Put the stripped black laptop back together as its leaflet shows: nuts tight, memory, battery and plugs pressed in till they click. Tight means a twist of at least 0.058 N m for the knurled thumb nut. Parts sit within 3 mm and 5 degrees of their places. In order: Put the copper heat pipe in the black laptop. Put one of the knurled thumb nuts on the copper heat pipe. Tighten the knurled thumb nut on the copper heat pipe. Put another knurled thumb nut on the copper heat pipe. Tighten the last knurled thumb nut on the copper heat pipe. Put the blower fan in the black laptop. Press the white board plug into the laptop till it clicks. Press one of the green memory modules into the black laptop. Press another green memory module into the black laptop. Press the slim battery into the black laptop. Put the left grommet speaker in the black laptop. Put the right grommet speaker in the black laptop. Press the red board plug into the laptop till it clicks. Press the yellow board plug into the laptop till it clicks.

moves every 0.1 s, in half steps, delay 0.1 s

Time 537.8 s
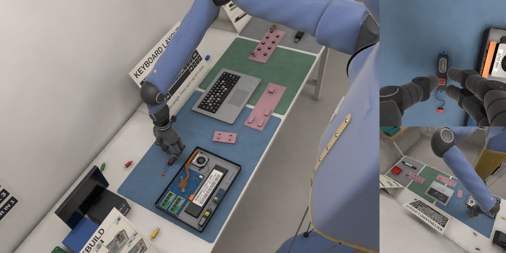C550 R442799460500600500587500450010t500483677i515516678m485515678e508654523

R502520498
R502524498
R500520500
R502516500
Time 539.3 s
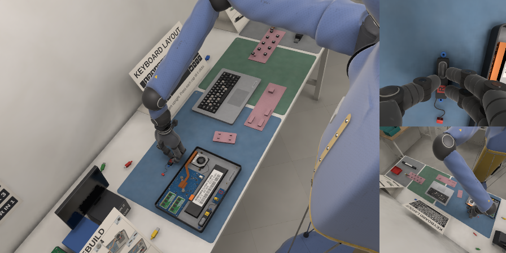C550 R442806460500600500587500450002t500488675i515512677m485512677e507659523

R502470498t500503499i500497499m500497499
R502468498t500503499i500497499
R501480496t500500502i500500502m500500502
R499492496t500500502i500499502m500499502
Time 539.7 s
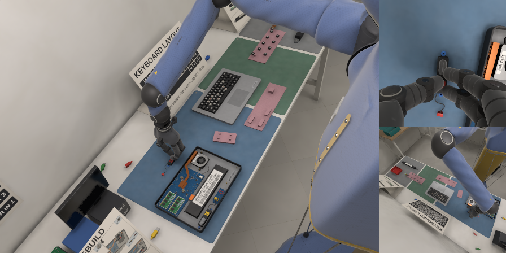C550 R442800460500600500587500450000t500491674i515509676m485509676e508656524

Rt500501502i500498502m500498502
Rt500501500i500498500m500499500
Rt500507498i500494498m500495498
Rt500510496i500492497m500492497
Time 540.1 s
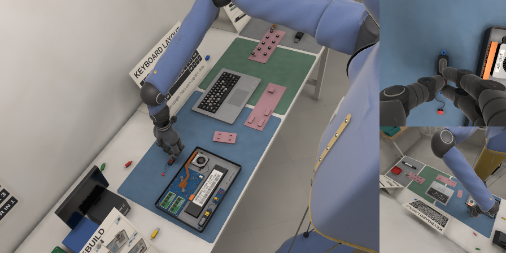C550 R442800460500600500587500450000t500492676i515508678m485508678e508656524

R502496498t500511495i500491496m500491496
Rt500504499i500496499m500496499
Rt500499500i500499500m500500501
Ri500499500m500500501
Ri500500499
Rt500498500i500502500m500502500
Rt500493500i500507500m500506499
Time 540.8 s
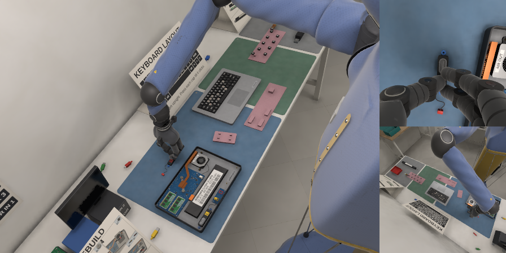C550 R442800460500600500587500450000t500492676i515507678m485507678e508656524

Rt500491501i500508501m500509500
Ri500507500
Rt500496500
hold
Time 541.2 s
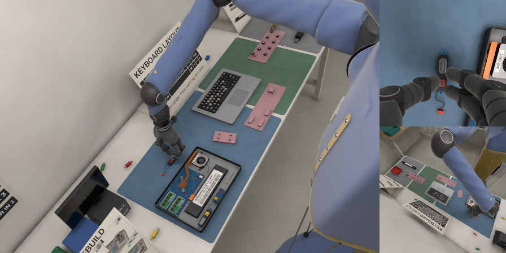C550 R442800460500600500587500450009t500484677i515515678m485515678e508656524

hold
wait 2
R502512498
R502526498
R502526498
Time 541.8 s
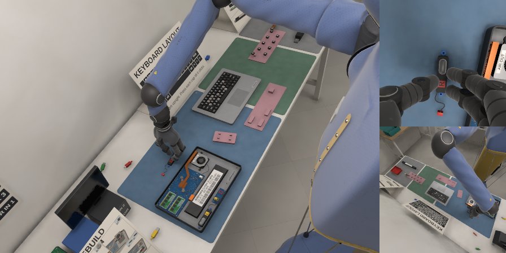C550 R442802460500600500587500450010t500483676i515515678m485516678e508657523

R500518498
hold
hold
hold
